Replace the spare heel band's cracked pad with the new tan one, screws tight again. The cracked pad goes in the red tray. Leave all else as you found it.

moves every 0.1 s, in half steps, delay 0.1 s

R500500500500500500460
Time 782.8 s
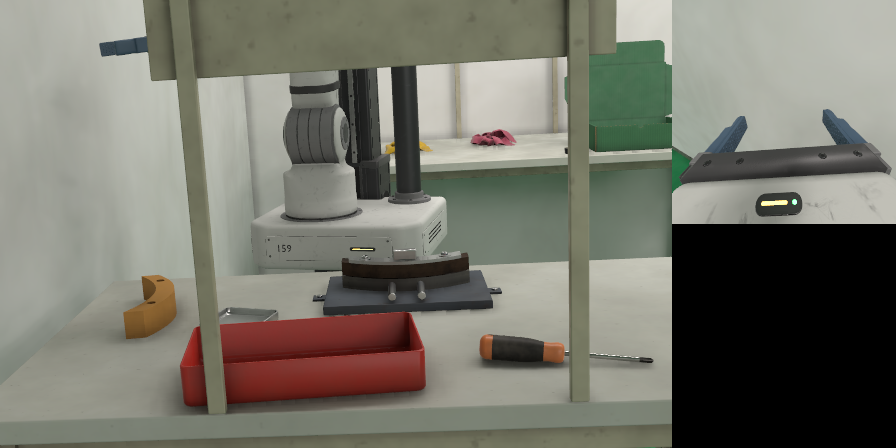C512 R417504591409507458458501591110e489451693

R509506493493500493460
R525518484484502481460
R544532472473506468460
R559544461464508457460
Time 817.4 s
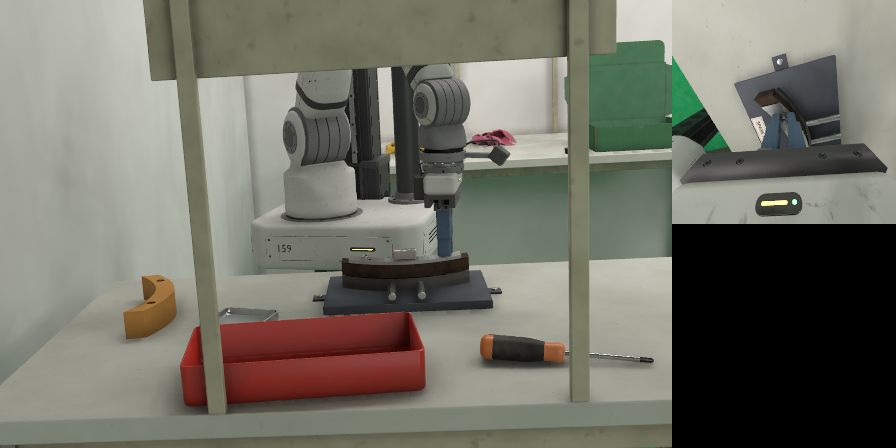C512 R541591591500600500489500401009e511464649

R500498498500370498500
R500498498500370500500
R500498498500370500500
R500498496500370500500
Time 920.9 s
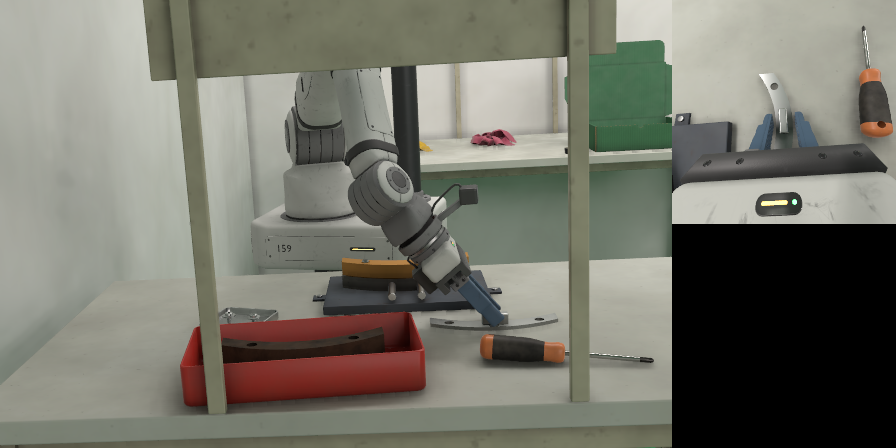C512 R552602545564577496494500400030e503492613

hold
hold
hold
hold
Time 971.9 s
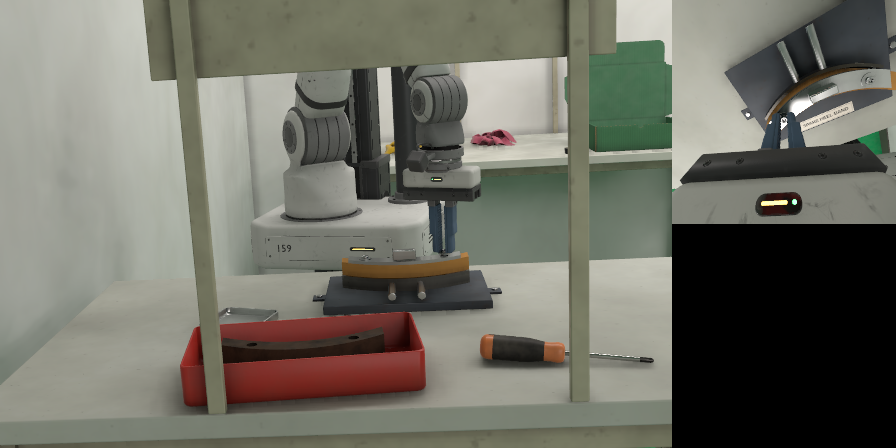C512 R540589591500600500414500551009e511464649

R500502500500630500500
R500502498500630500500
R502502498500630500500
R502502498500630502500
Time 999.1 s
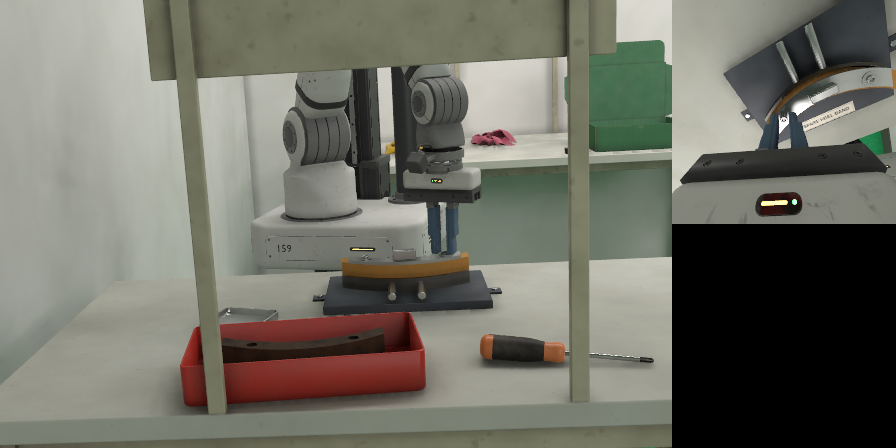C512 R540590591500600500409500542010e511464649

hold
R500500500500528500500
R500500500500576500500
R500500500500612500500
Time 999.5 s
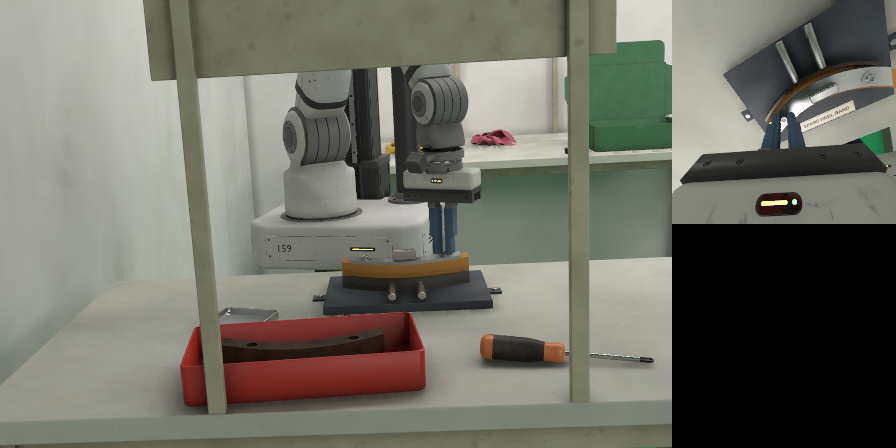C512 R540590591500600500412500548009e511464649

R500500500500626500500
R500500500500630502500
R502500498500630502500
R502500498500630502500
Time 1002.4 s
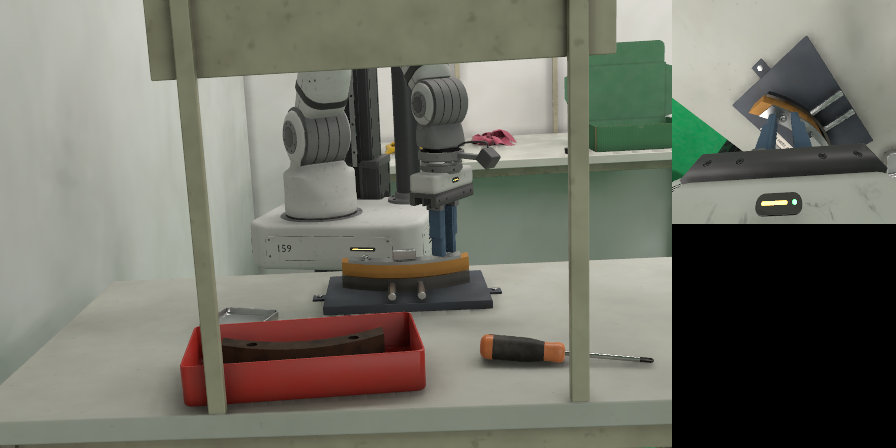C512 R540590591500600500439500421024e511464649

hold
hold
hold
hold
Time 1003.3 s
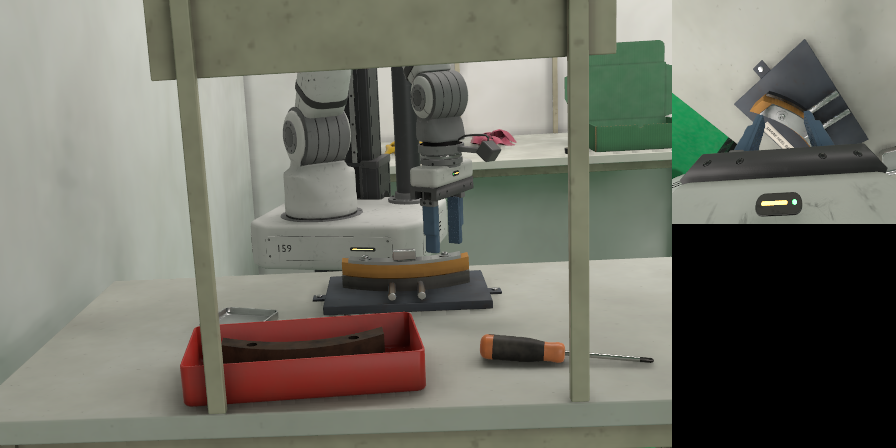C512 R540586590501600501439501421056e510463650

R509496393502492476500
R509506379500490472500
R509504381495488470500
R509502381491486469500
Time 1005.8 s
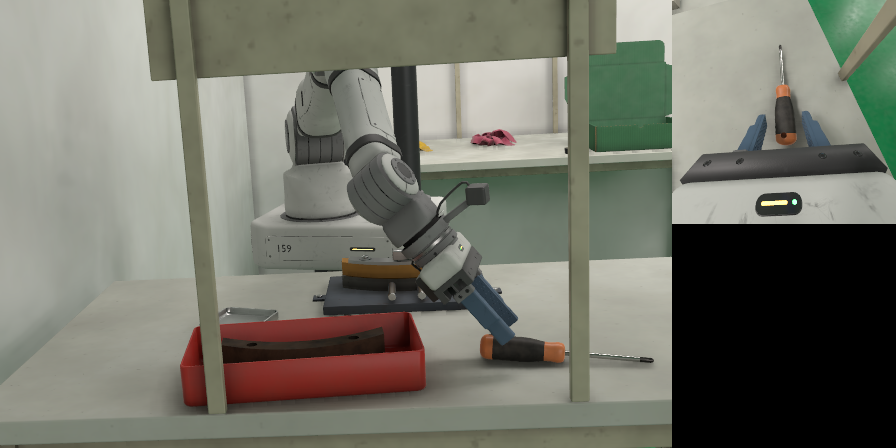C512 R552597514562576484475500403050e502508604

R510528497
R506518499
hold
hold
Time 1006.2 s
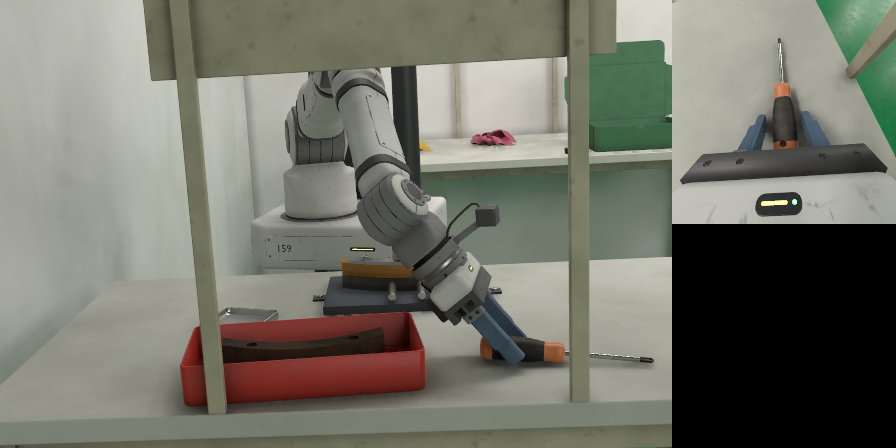C512 R554603513563576484475500403050e504512602

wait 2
R500500500500500500460
R500500500500500500460
R500500500500500500460
R500498500500500500460
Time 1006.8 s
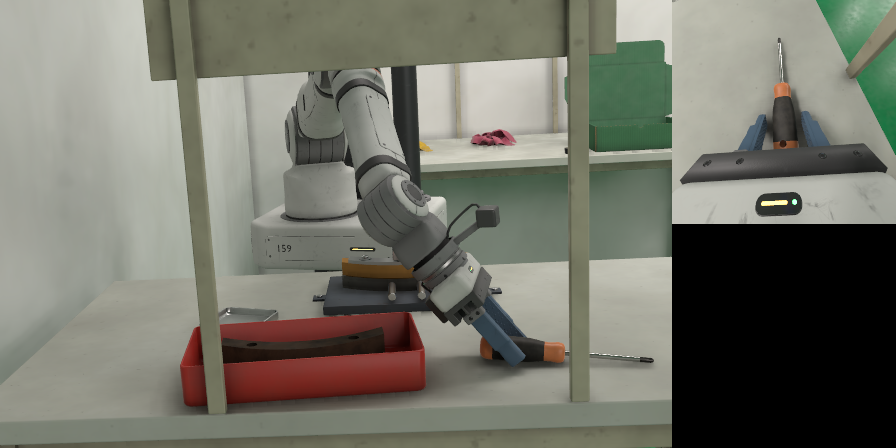C512 R554603513563576484475500403045e504512602

R500498500500500500464
hold
hold
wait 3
R500474500
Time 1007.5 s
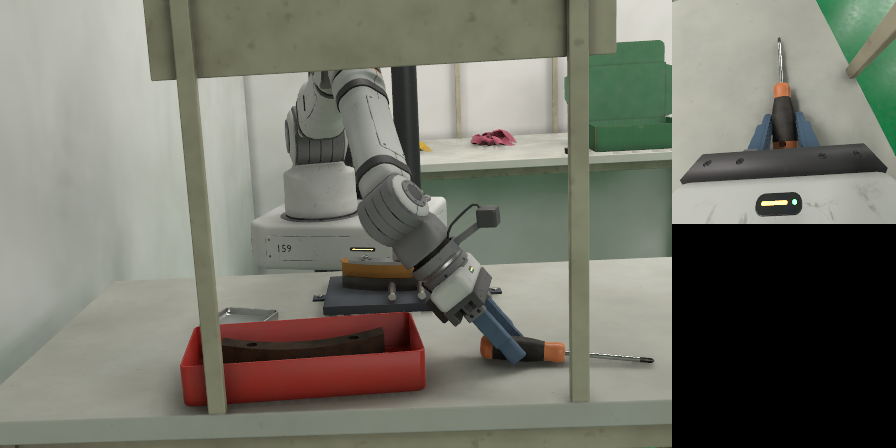C512 R554603513562577484475500403032e504512602

R500448502502500500500
R500422502
R499412506502498500500
R497406508500496504500
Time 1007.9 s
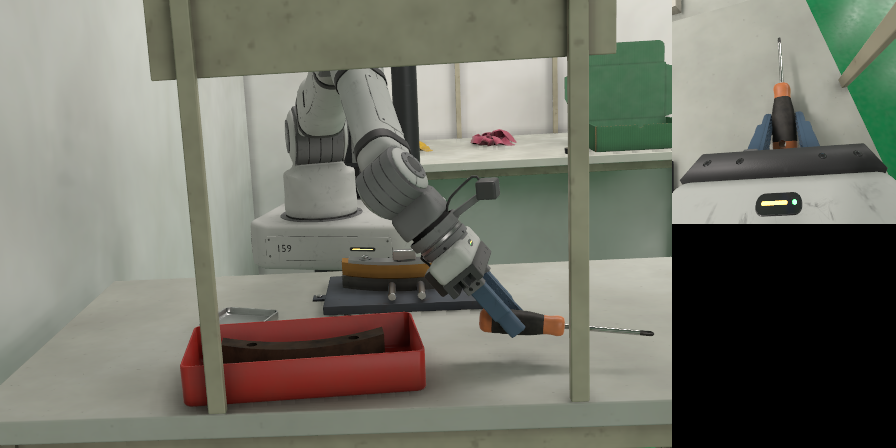C512 R554593513562577485475501403032e503508604

R495406516499496510500
R496408526495494516500
R493410535494490523500
R490414547493486531500
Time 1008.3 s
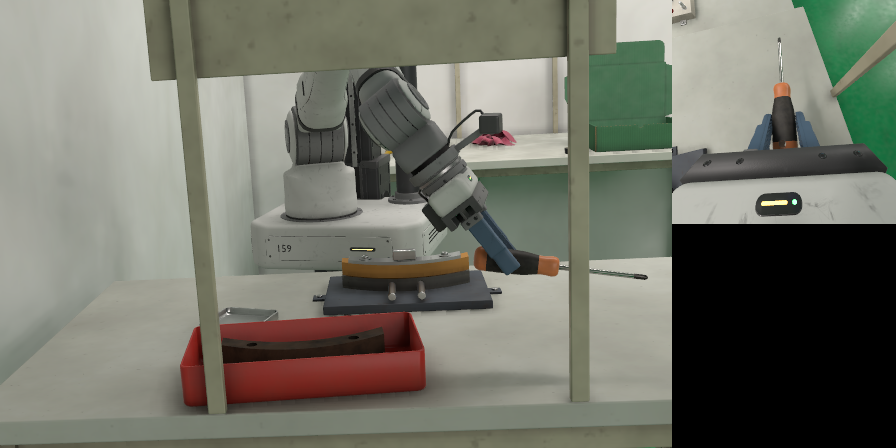C512 R553574517556581485479497402032e503496611

R485422556489484539500
R484432568484480548500
R481440576481474554500
R479452582479470556500
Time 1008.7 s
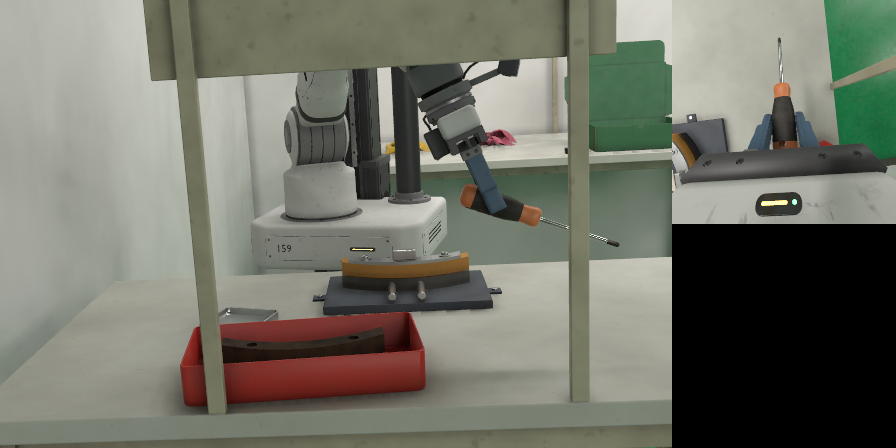C512 R550559529534593483493484402032e506481623

R479462584477466556500
R479472584477462554500
R481478582477458552500
R483486578478454550500
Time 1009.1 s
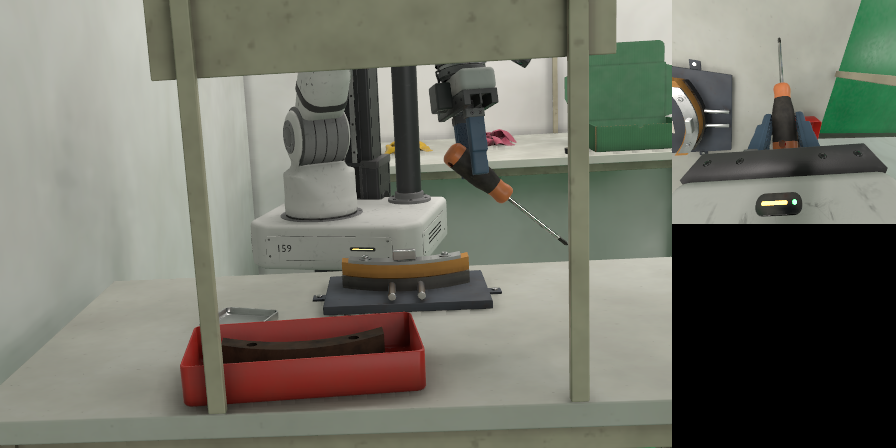C512 R546552545503596471525471408032e509468642

R485490578480452548500
R487492575482450544500
R489492575482450542500
R489492575481448540500
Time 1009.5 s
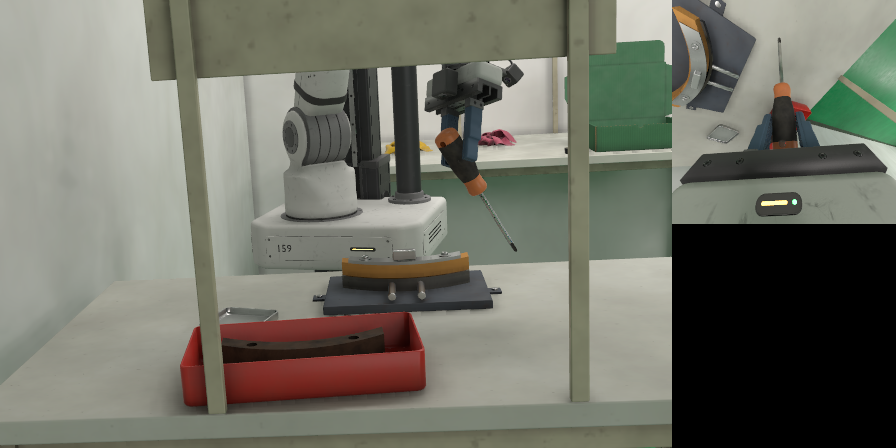C512 R543550561486588454563473428032e509459658

R491492575481444538500
R493492575483442536500
R495492575483442534500
R496492571485444529500
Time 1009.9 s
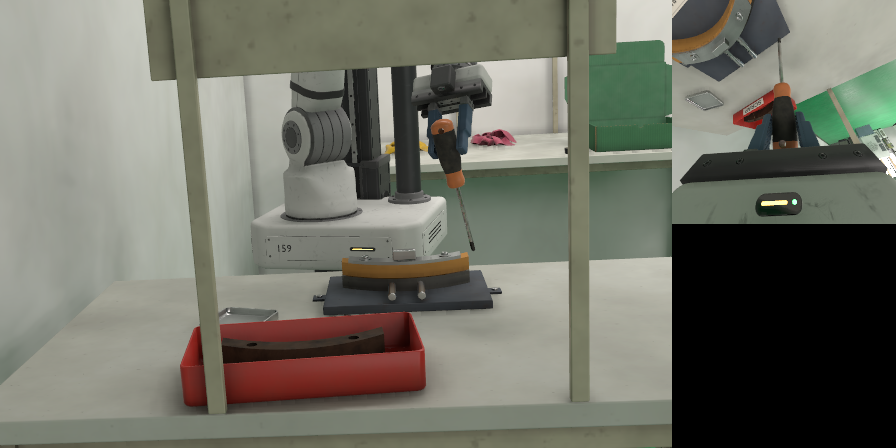C512 R541548576486576437591485461032e503454674

R498492566486448525500
R497494554490458521500
R499498538493470515500
R500500518497484506500
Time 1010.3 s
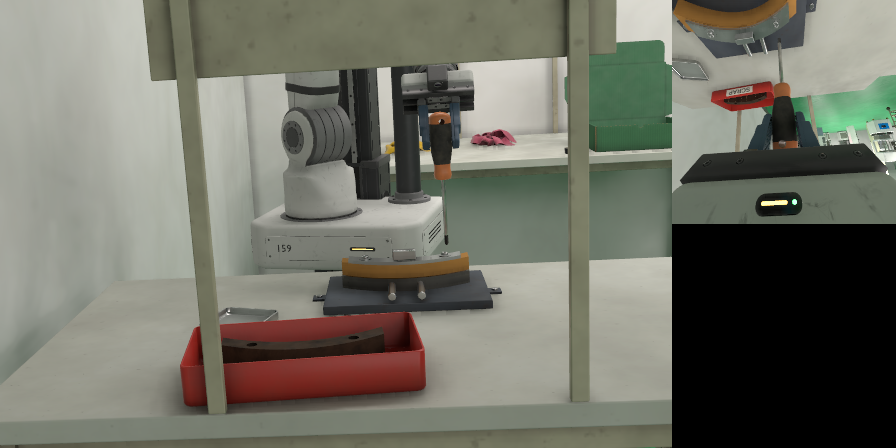C512 R540547588496568427600499494032e494451687

R501500506498494502500
hold
hold
hold
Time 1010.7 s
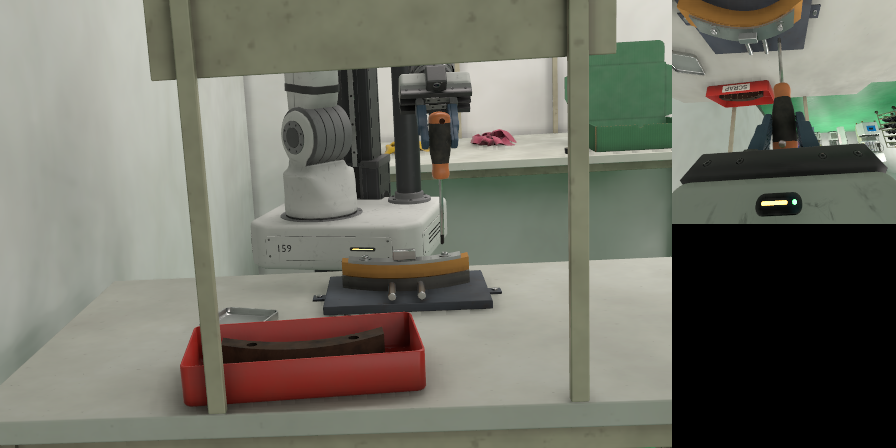C512 R540547590498567426600501499032e492451689

R503508506
R503518512
R503522508
R500518500
R500516496
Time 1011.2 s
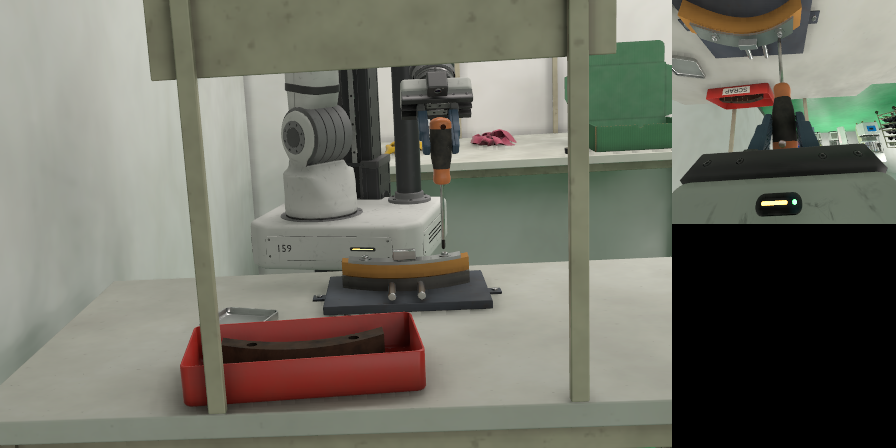C512 R541550591498567426600501499032e494451688

R500514498
hold
hold
hold
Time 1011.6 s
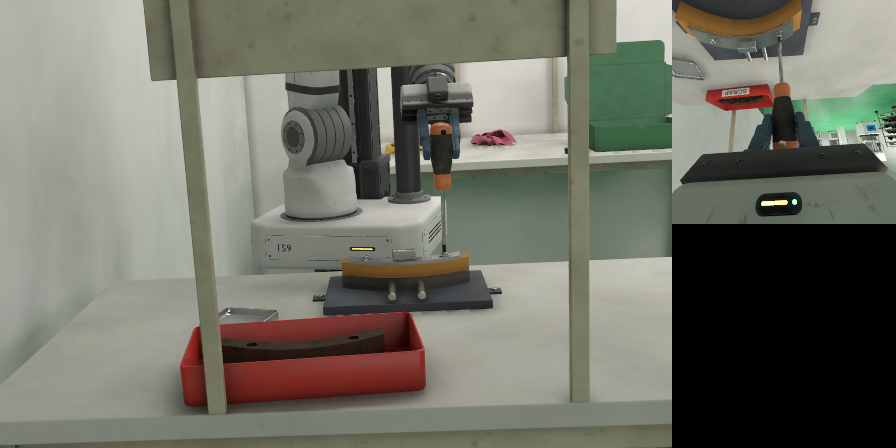C512 R541552591498567426600501499032e495451687

R498508498500508500500
R498508498500518500500
R498508498500532500500
R498508498500542500500
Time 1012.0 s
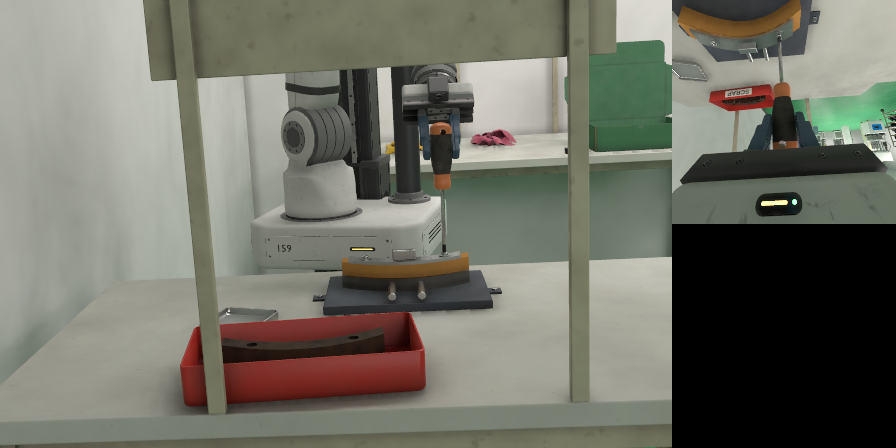C512 R540552591495567426600501493032e496451686

R498508498500548500500
R498508498500552500500
R496506500500554500500
R496506500500554500500
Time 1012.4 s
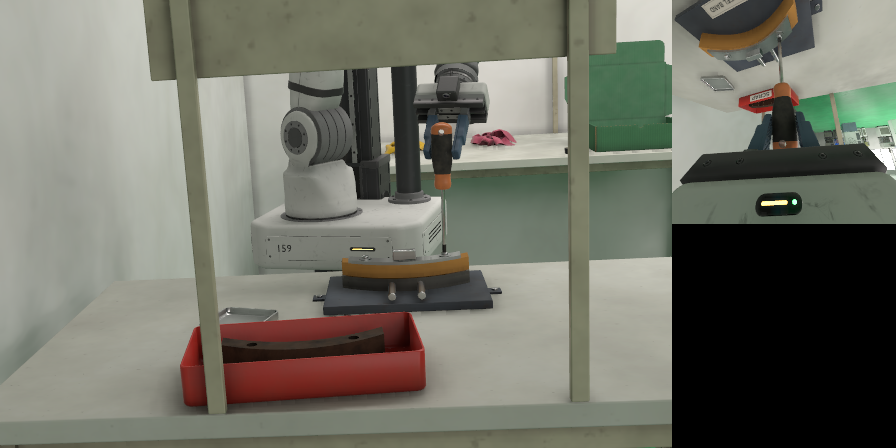C512 R540552591472567432593501463032e504453680

R496506500500554500500
R496506500498554500500
R496506500498554502500
R496506500498554502500
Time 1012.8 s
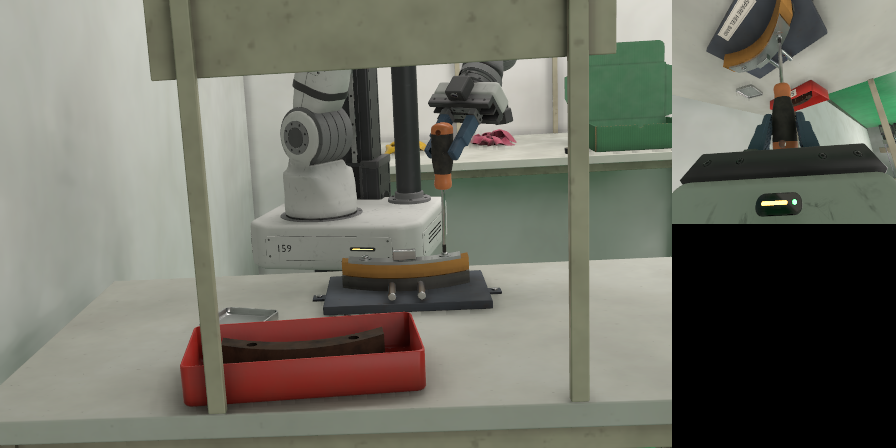C512 R540552591449568447573501432032e513456672

R496506500500554500500
R494506501500554500500
R496506502500554500500
R496506502498556502500
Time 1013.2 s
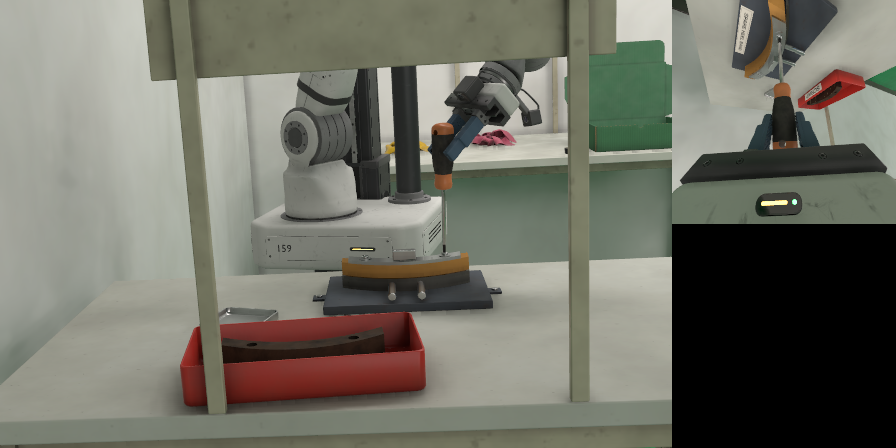C512 R540552591434568468544501410032e521461663

R498506504500554502500
R496504502500554502500
R496504504500554500500
R498504504500554502500
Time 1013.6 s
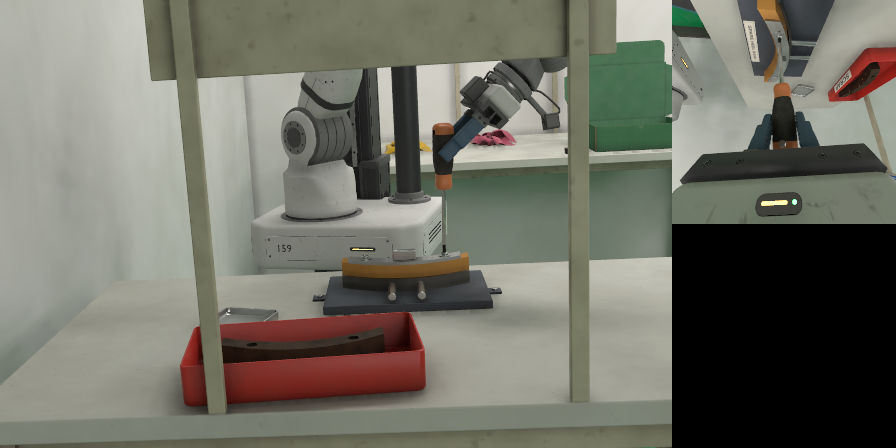C512 R540552592427568495508501400032e526467654

R498504504500548502500
R498504502502538502500
R498498502500522500500
R498490502
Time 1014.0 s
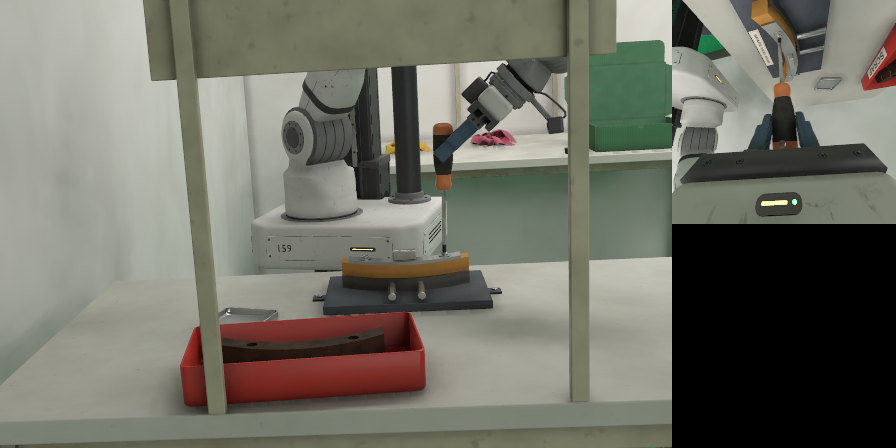C512 R540552592429568518476501403032e528472646

R498480504500502502500
R500468502
R500466502
hold
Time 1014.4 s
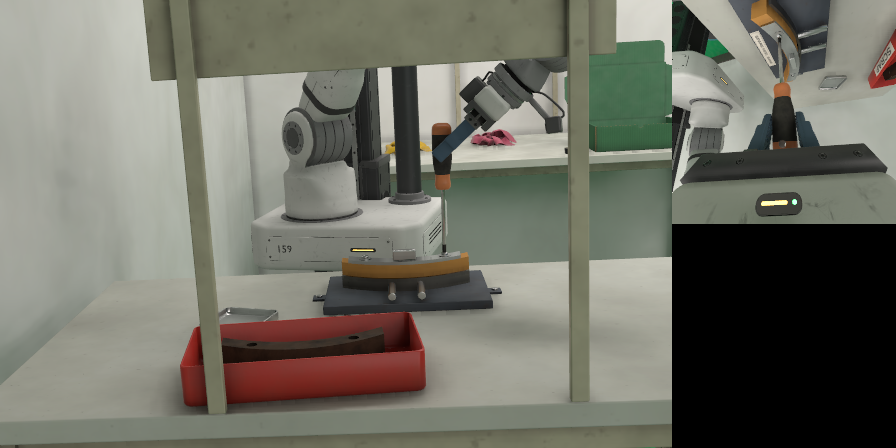C512 R539551592429568520473501404032e527471646

hold
hold
hold
hold
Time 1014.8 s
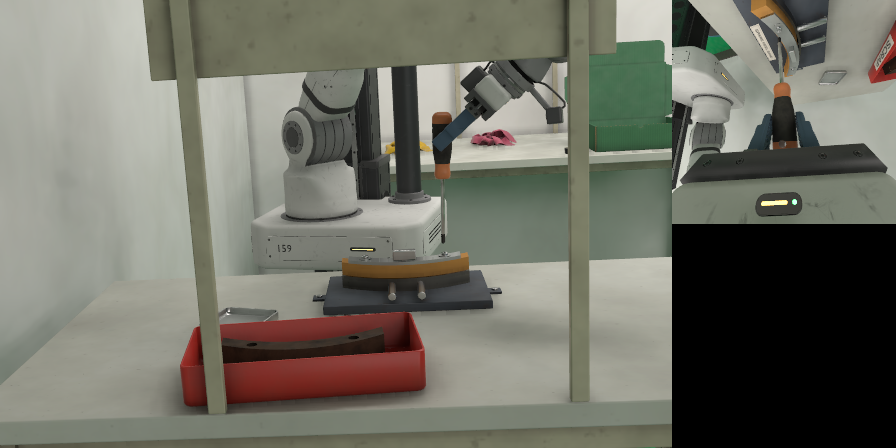C512 R539548592429567521473501404032e527471646

R488486499500490498500
R474474500498476498500
R454476502496458496500
R440488501494444499500
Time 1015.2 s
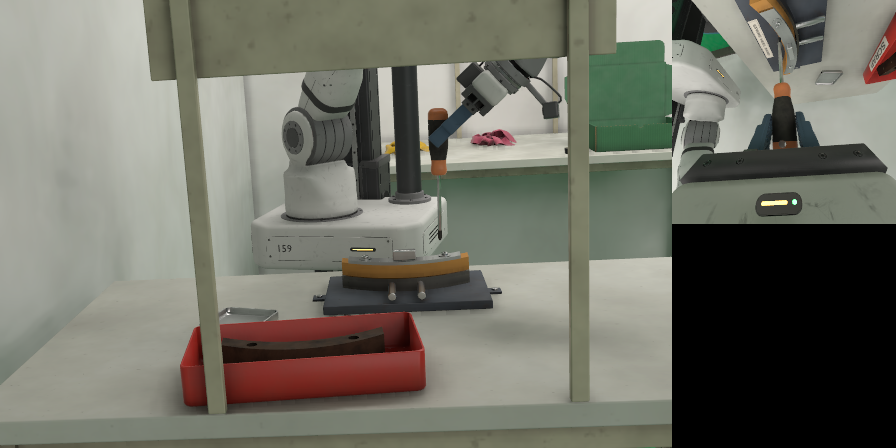C512 R537545592428568516479501402032e525469649

R434496498496436498500
R432498500498432500500
R434500500502432502500
R434500502502432504500
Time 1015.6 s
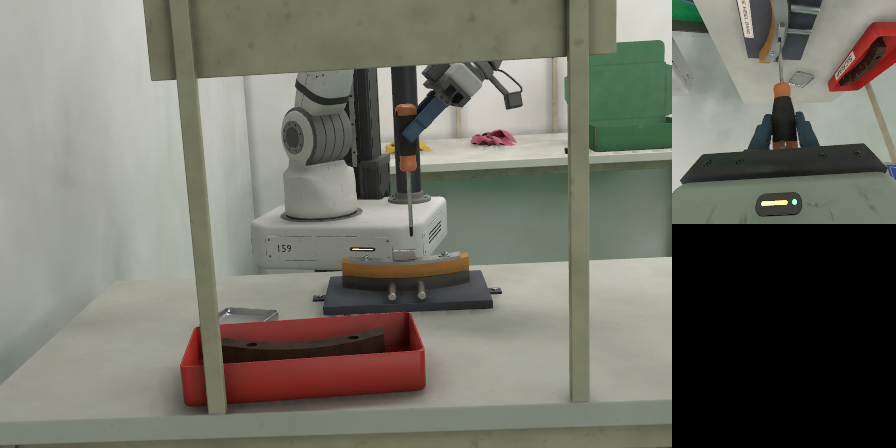C512 R525544592429569483521498402032e513459664

R436500502502436504500
R442502503502440504500
R458512504502458502500
R476522502502474502500
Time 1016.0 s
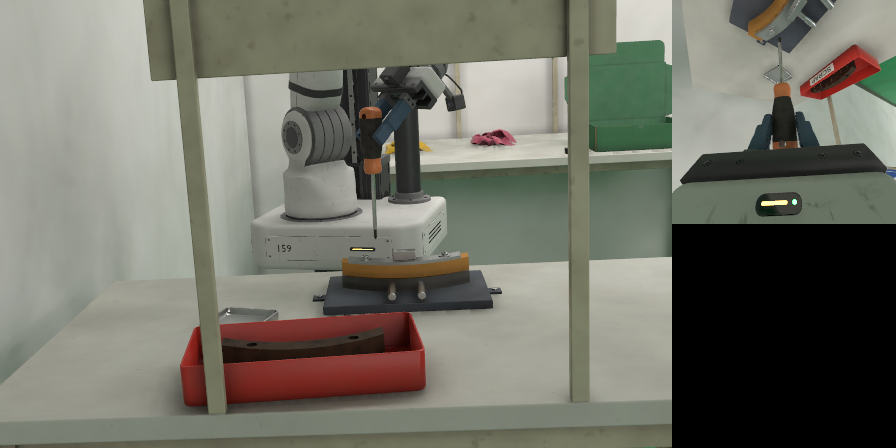C512 R512544592442567454562500422032e499452680

R490518501
R498508500
hold
hold
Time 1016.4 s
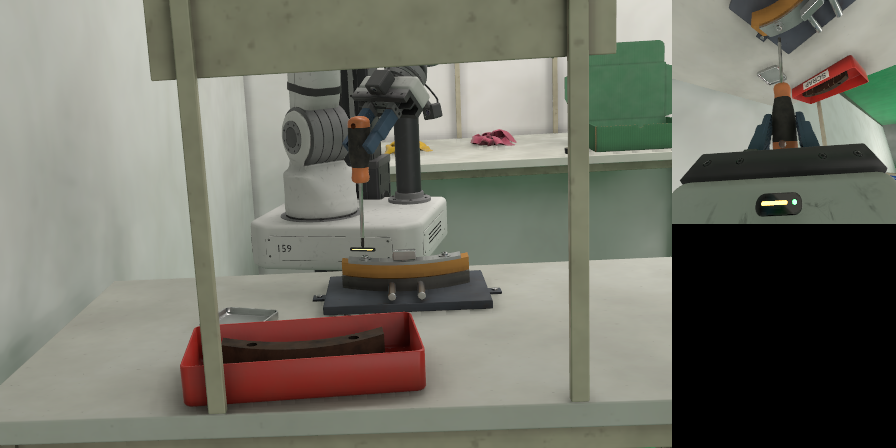C512 R508547592447567448571501429032e496452683

hold
R502508504
R505518506
R504520504
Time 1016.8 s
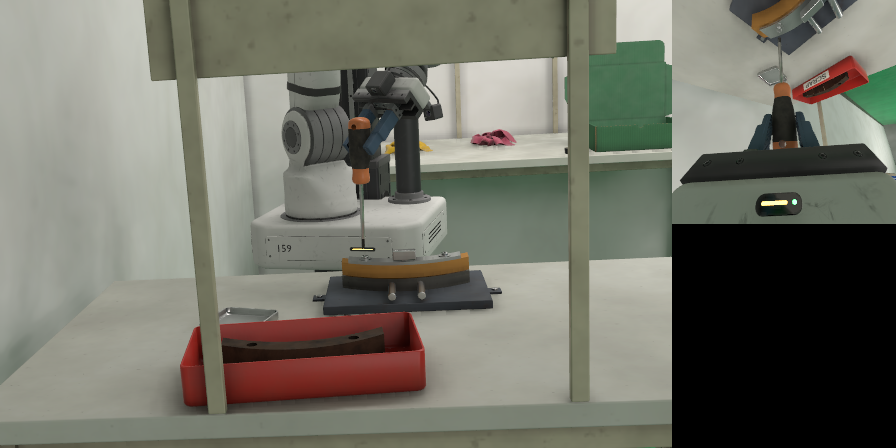C512 R509548592447567448571501429032e497452683

R498516498
R496514496
R498512498
R500510500
